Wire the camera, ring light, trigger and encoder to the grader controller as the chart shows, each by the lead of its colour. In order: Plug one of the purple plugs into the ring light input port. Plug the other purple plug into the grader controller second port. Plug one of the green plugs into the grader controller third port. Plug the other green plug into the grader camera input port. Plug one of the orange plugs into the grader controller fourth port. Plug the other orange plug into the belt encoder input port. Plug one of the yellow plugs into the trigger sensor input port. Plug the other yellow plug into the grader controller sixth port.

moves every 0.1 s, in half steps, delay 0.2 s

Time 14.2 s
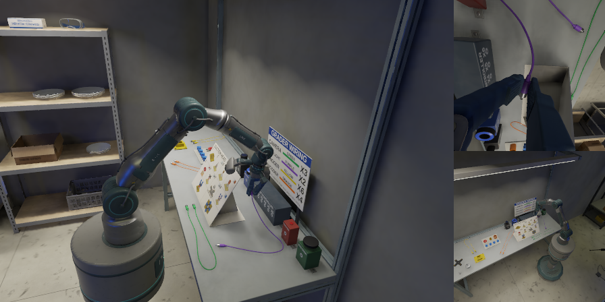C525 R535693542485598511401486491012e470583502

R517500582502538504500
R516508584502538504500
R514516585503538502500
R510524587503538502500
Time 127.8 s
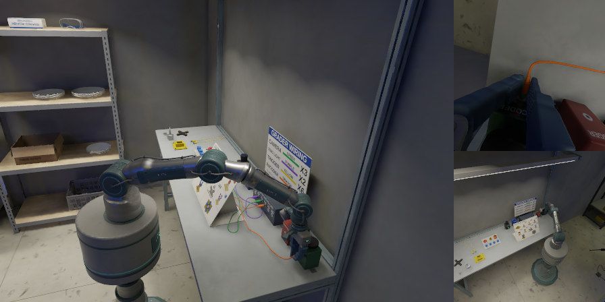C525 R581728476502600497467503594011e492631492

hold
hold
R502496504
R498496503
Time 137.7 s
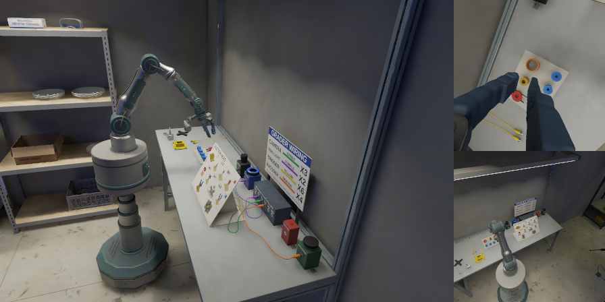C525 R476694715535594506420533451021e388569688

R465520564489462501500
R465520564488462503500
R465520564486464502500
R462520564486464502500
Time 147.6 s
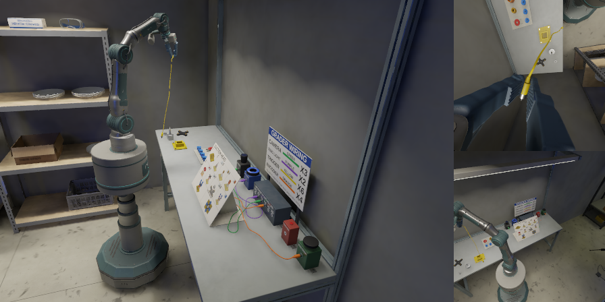C525 R408571769520594528403514521011e348556684

hold
hold
hold
hold
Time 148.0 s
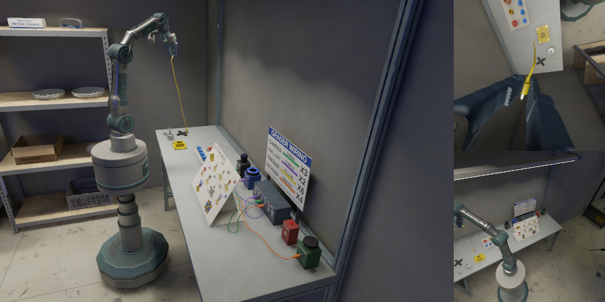C525 R407571769520594528404513524011e348556683

R497498495
hold
hold
R495496496
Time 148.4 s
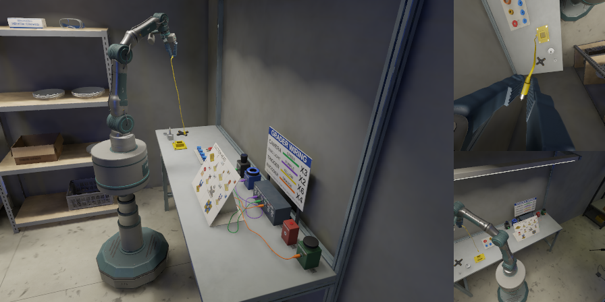C525 R407571769520594528404513524011e347556683

hold
hold
hold
hold
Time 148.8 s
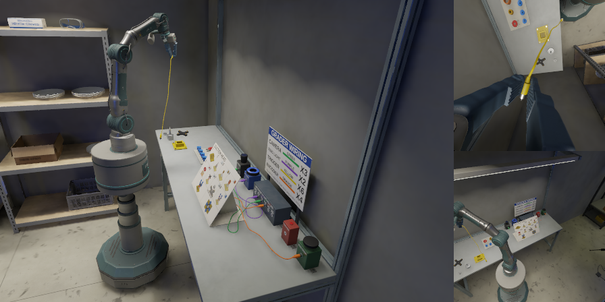C525 R407571769520594528404513524011e347556683

hold
hold
hold
hold
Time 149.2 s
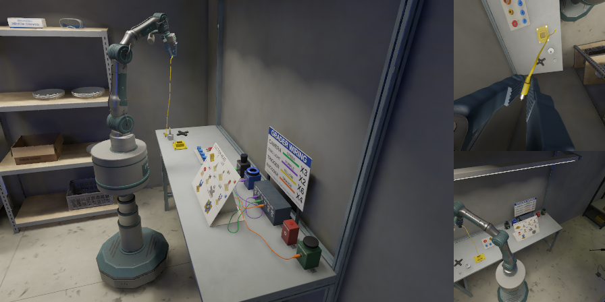C525 R407571769520594528404513524011e347556683

hold
hold
hold
hold
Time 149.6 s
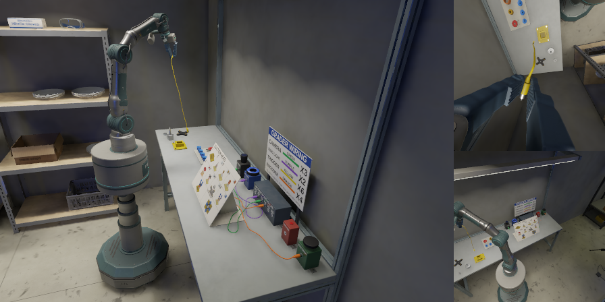C525 R407571769520594528404513524011e347556683

hold
hold
hold
hold
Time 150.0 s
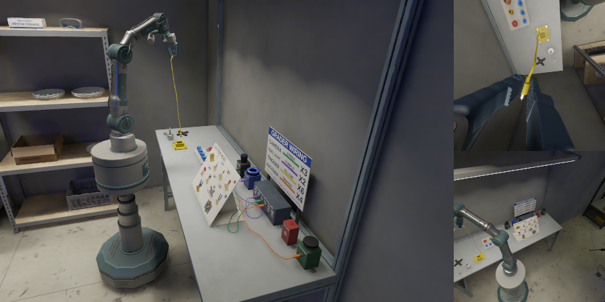C525 R407571769520594528404513524011e347556683

hold
hold
hold
hold
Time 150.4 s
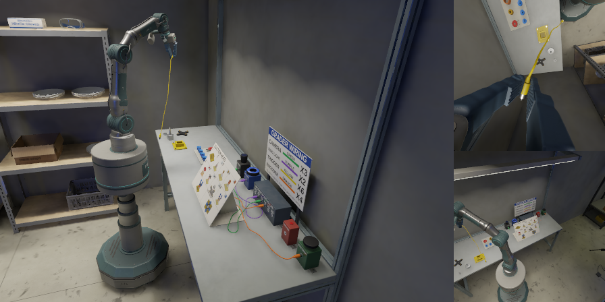C525 R407571769520594528404513524011e347556683

hold
hold
hold
hold
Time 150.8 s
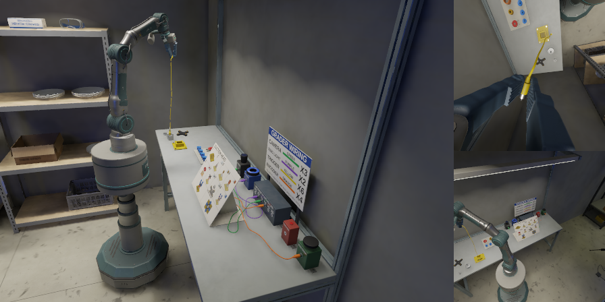C525 R407571769520594528404513524011e347556683

hold
hold
hold
hold
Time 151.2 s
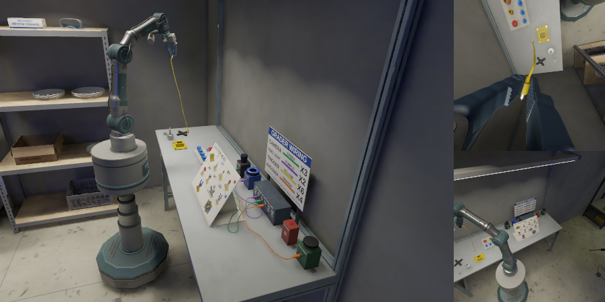C525 R407571769520594528404513524011e347556683

hold
hold
hold
hold
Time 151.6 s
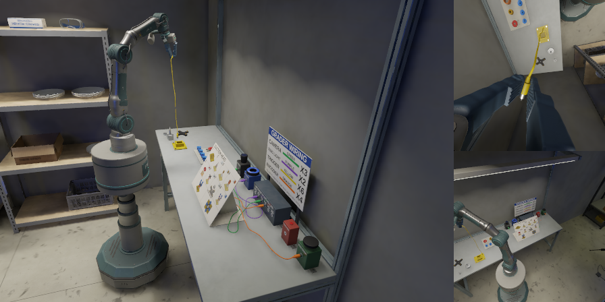C525 R407571769520594528404513524011e347556683

hold
hold
hold
hold
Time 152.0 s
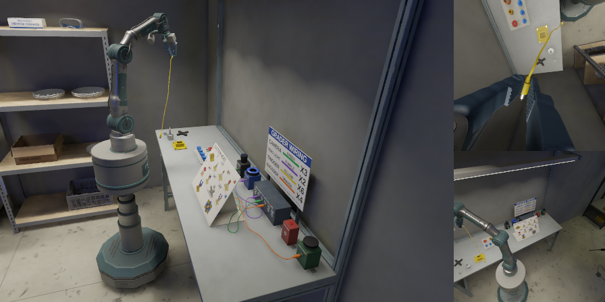C525 R407571769520594528404513524011e347556683

hold
hold
hold
hold
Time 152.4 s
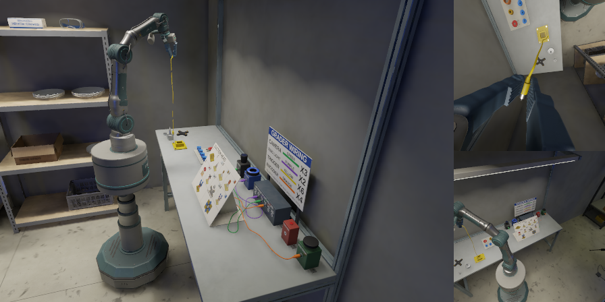C525 R407571769520594528404513524011e347556683

hold
hold
hold
hold
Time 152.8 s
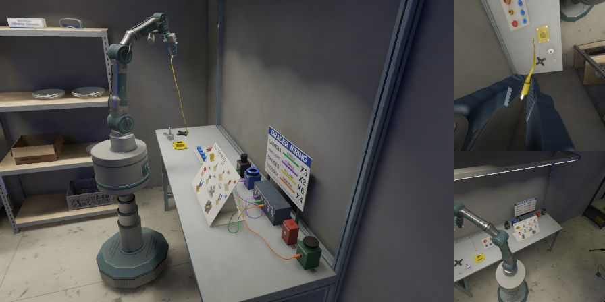C525 R407571769520594528404513524011e347556683

hold
hold
hold
hold
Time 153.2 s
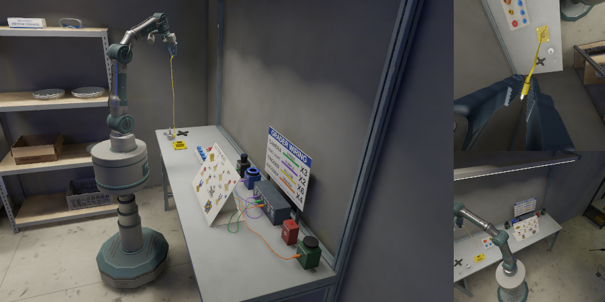C525 R407571769520594528404513524011e347556683

hold
hold
hold
hold
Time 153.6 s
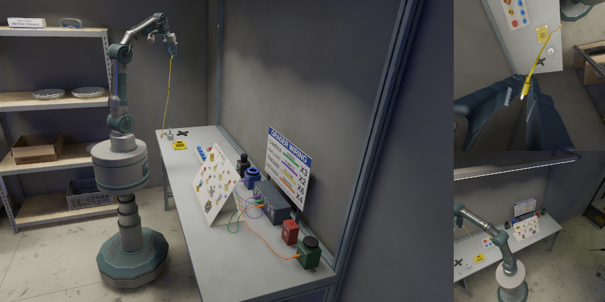C525 R407571769520594528404513524011e347556683

hold
hold
hold
hold
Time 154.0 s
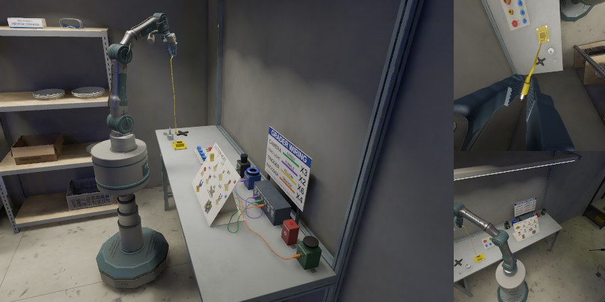C525 R407571769520594528404513524011e347556683

hold
hold
hold
hold
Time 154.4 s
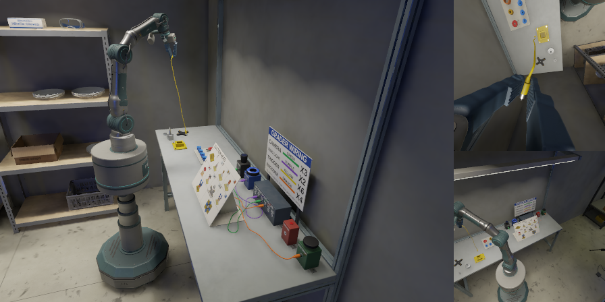C525 R407571769520594528404513524011e347556683

hold
hold
hold
hold
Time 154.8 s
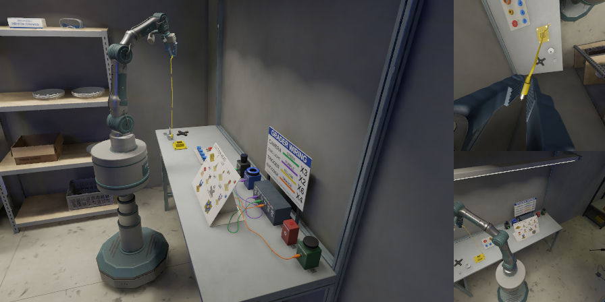C525 R407571769520594528404513524011e347556683

hold
hold
hold
hold
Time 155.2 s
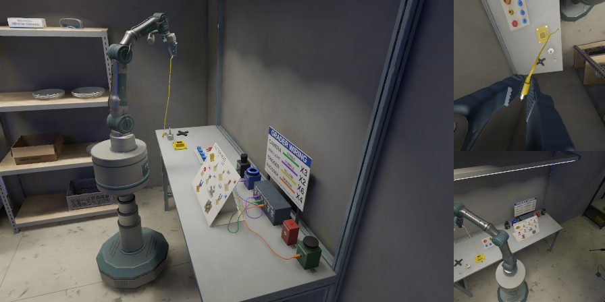C525 R407571769520594528404513524011e347556683

hold
hold
hold
hold
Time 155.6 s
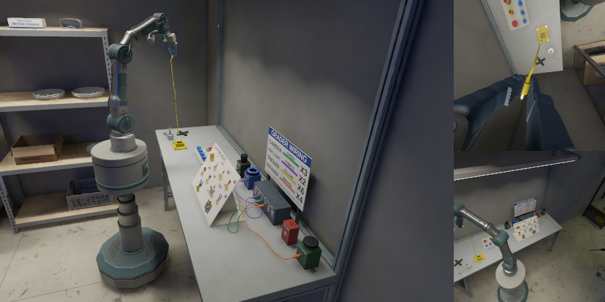C525 R407571769520594528404513524011e347556683

hold
hold
hold
hold
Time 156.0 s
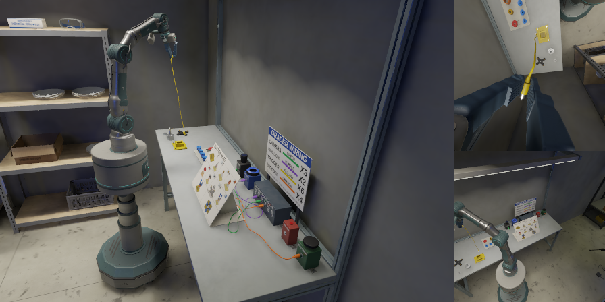C525 R407571769520594528404513524011e347556683

hold
hold
hold
hold
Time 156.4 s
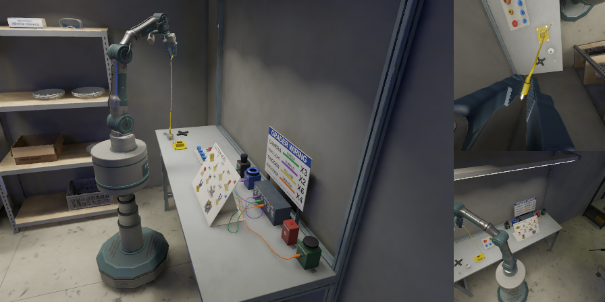C525 R407571769520594528404513524011e347556683

hold
B501497500
B502492500
B503485500
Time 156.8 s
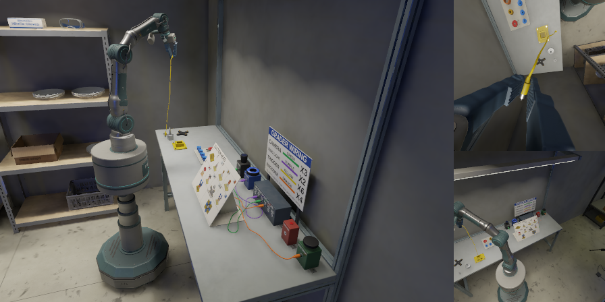C525 R407571769520594528404513524011e347556683

B504479500
B505473500
B506467500
B507461500
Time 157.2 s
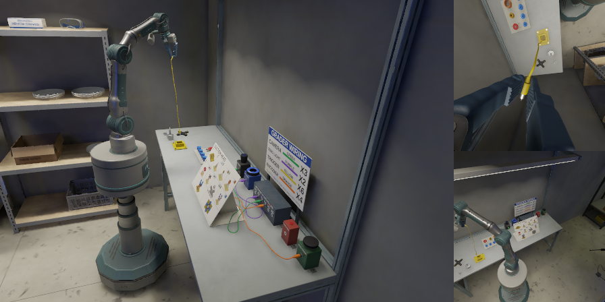C525 R409571762520594528404513524011e348556677

B509455500
B510450499
B511446499
B511441500
